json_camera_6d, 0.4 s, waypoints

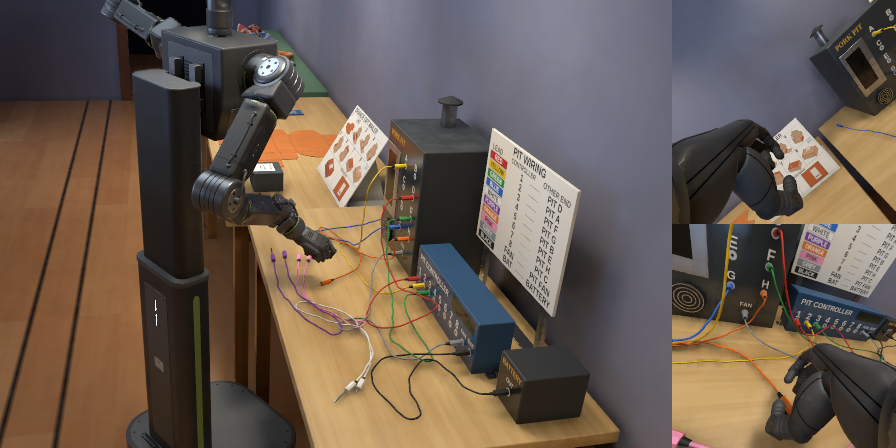R -43 92 2004, 11 69 71, 95 14 -29, 13, tips 14 22 91, 14 58 91, 5 36 62, -8 34 55, -18 33 50. L -252 -391 2340, 28 84 47, -93 35 -7, 13, tips 14 -22 90, 14 -58 92, 5 -37 62, -8 -34 55, -18 -33 50. Base. Camera 994, 5 -91 -42
{"right": {"position": [-0.043, 0.092, 2.004], "rotation": [0.298, -0.708, 0.640, 0.947, 0.139, -0.288], "gripper": 0.013, "thumb": [0.014, 0.022, 0.091], "index": [0.014, 0.058, 0.091], "middle": [0.005, 0.036, 0.062], "ring": [-0.008, 0.034, 0.055], "little": [-0.018, 0.033, 0.050]}, "left": {"position": [-0.252, -0.391, 2.340], "rotation": [0.225, 0.418, -0.880, -0.934, 0.350, -0.073], "gripper": 0.013, "thumb": [0.014, -0.022, 0.090], "index": [0.014, -0.058, 0.092], "middle": [0.005, -0.037, 0.062], "ring": [-0.008, -0.034, 0.055], "little": [-0.018, -0.033, 0.050]}, "base": [0.000, 0.000, 0.000]}

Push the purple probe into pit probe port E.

{"right": {"position": [-0.181, 0.086, 2.068], "rotation": [-0.099, -0.817, 0.568, 0.988, -0.013, 0.153], "gripper": 0.013, "thumb": [0.014, 0.022, 0.091], "index": [0.014, 0.057, 0.092], "middle": [0.005, 0.036, 0.062], "ring": [-0.008, 0.033, 0.055], "little": [-0.018, 0.033, 0.050]}, "left": {"position": [-0.252, -0.391, 2.339], "rotation": [0.225, 0.418, -0.880, -0.934, 0.350, -0.073], "gripper": 0.013, "thumb": [0.014, -0.021, 0.090], "index": [0.014, -0.058, 0.092], "middle": [0.005, -0.036, 0.062], "ring": [-0.008, -0.034, 0.055], "little": [-0.018, -0.033, 0.050]}, "base": [0.000, 0.000, 0.000]}
